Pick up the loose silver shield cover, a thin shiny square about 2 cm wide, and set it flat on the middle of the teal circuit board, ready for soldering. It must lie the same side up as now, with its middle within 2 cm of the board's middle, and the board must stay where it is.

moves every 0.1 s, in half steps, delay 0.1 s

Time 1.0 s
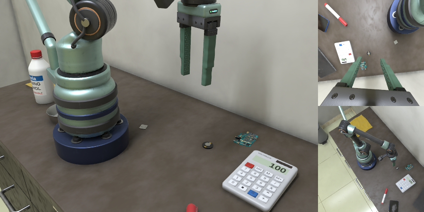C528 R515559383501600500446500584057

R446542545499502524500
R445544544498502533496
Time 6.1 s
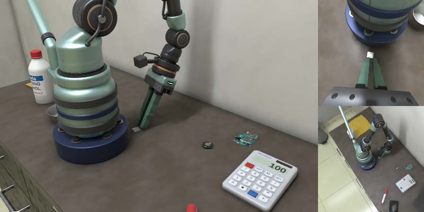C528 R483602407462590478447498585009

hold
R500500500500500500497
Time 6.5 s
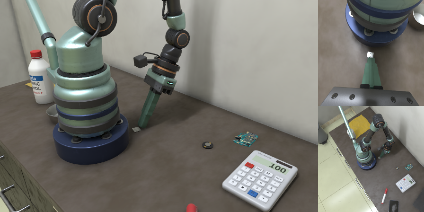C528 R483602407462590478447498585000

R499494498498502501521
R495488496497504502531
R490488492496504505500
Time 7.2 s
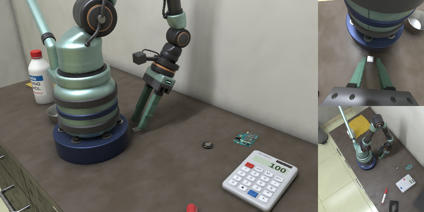C528 R481600405457587476451499587031

R495510496498504501500
R499508498
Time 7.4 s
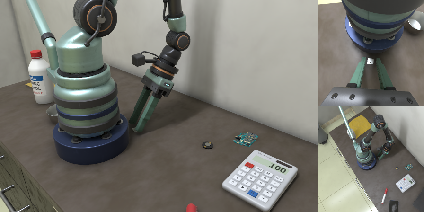C528 R479601404455586476452500588031

R500506500
R500504500502500499500
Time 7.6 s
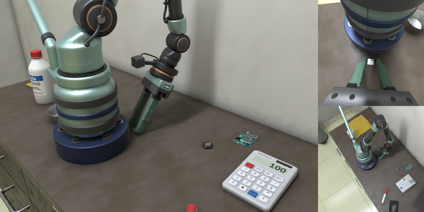C528 R479602403454586476453500588031

hold
hold
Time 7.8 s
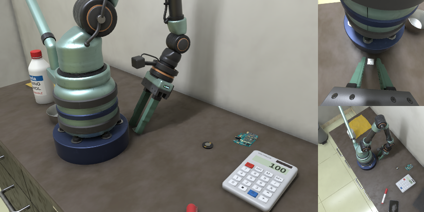C528 R479602403455586476453500588031

R500502500500500500497
R502500499
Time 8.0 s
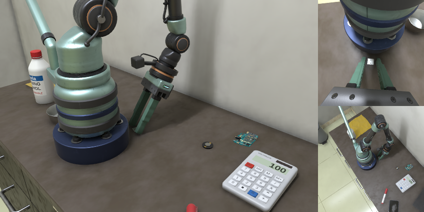C528 R479602403455586476453500588032

hold
R501500497502500499497
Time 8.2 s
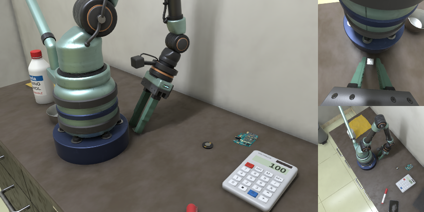C528 R479602404455586476453500588028

hold
R500500500500500500497
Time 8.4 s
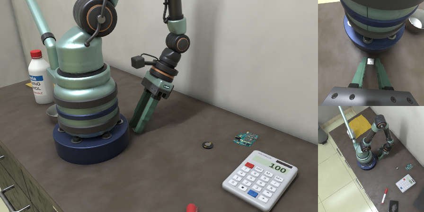C528 R479602403455586476453500588025

hold
R500500500500500500497
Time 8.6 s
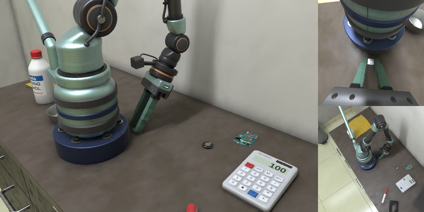C528 R479602403455586477453500589022

hold
R500500500500500500497
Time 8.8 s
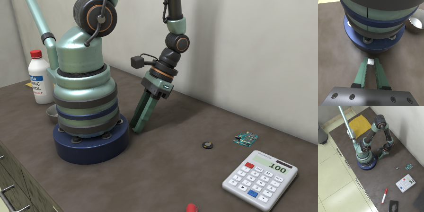C528 R479602403455586476453500588020

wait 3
R504492499497506499500
R509484499496514498500
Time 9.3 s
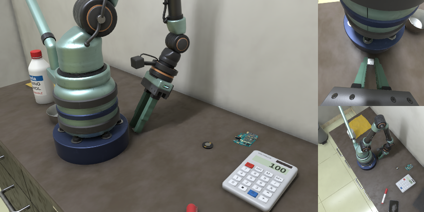C528 R479602403455586476453500588019

R522480497498520494500
R536478496502522489500
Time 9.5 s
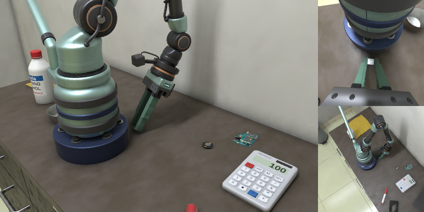C528 R480600403455586477458502591019

R549482494506524484500
R555486492506524479500
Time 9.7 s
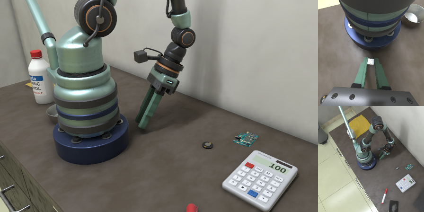C528 R483599403456587480463502593019

R560490494506522477500
R562492492504522473500
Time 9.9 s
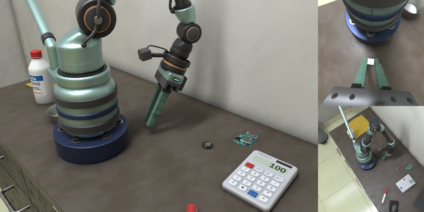C528 R490596402462592488474502597019

R564496491503524472500
R565496493503524472500
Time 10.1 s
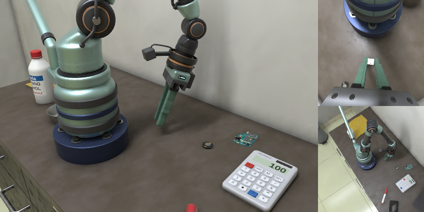C528 R495596401467594491480502598019

R565498493502522470500
R565498493502522470500
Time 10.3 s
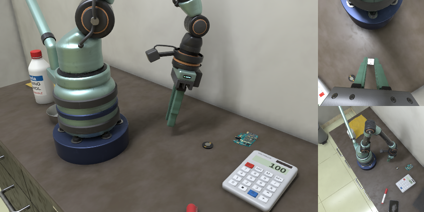C528 R504595400479598496492502600019

R564498491501524473500
R564498491502524477500
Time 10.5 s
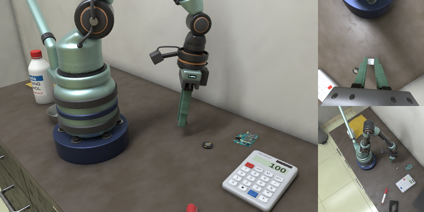C528 R511595399490599499501502600019

R560500489501522487500
R559502487499522496500
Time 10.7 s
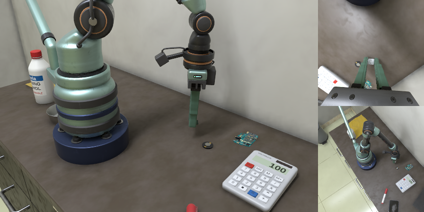C528 R516595398496600500507501600019

R559502487500524500500
R557502489500524500500
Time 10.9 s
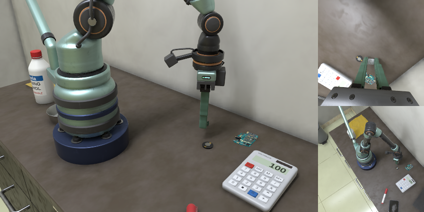C528 R524595397500600500518500598019

R556504487500524500500
R559506487500524500500
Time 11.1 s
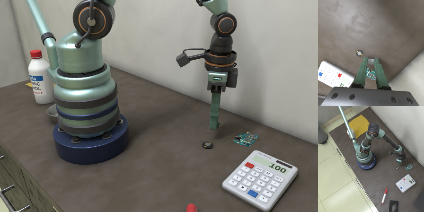C528 R529595396500600500525500597019

R554508488500522500500
R550510489499522498500
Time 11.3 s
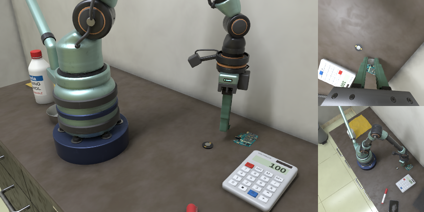C528 R535595394499600500533500594019

R542510491501524497500
R536510493499524498500
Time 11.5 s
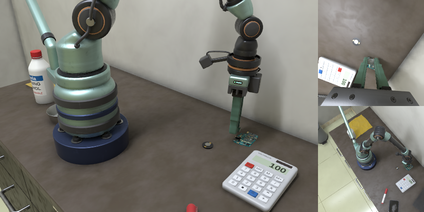C528 R542597393499600500543500590019

R526510495500520500500
R517508496500516500500
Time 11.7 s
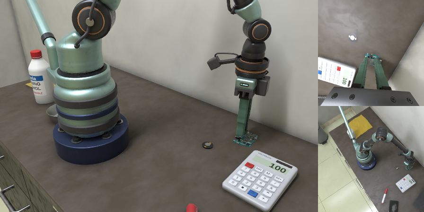C528 R545598392500600500549500587019

R511506498500510500500
R504502499500506500500
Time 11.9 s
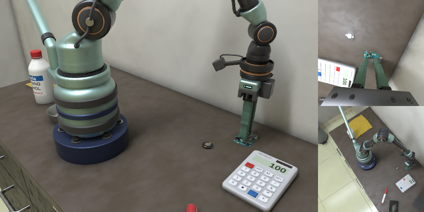C528 R547599392499600500555500583019

hold
R500500500
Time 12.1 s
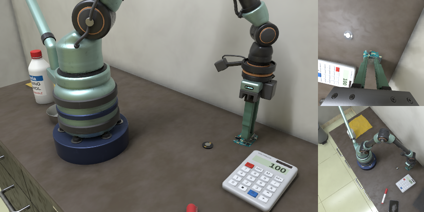C528 R548599392499600500558500582019

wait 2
R498508501
R497514502
